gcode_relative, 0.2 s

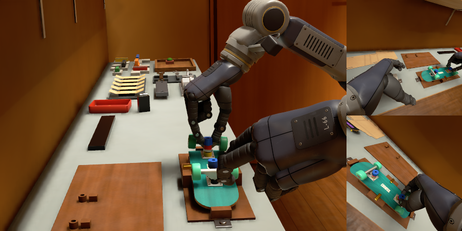R 500 -164 62, 0 1 -100, 95 30 0, 5, tips 14 33 124, 16 60 126, 7 45 63, -10 42 56, -22 41 51. L 411 154 121, 10 -70 -71, -99 -14 0, 92, tips 15 7 124, 24 -100 125, 7 -100 126, -10 -40 66, -22 -39 59. Base. Camera 466 702 331, 11 -96 -26, -99 -10 -3

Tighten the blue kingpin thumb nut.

T1 G91 G1 X-0.4 Y-0.9 Z0.2 A0.0 B0.2 C-23.8 S0.0
T1 M100 (thumb) 0.5 -1.1 0.2
T2 G91 G1 X0.0 Y0.0 Z0.0 A0.0 B0.0 C0.0 S92.5
